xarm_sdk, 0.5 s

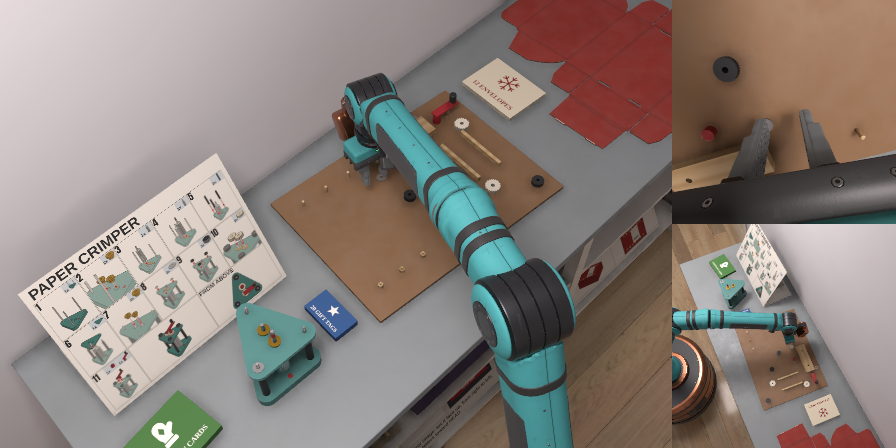R 840 25 64, 0 0 -100, -20 98 0, 32. Camera -152 376 1403, 55 -14 -82, -34 -94 -7
arm.set_servo_cartesian([839.5, 24.6, 64.1, 179.8, -0.1, -168.4])
arm.set_gripper_position(249)

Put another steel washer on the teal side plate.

arm.set_servo_cartesian([865.8, -1.9, 50.8, 180.0, -0.2, -170.0])
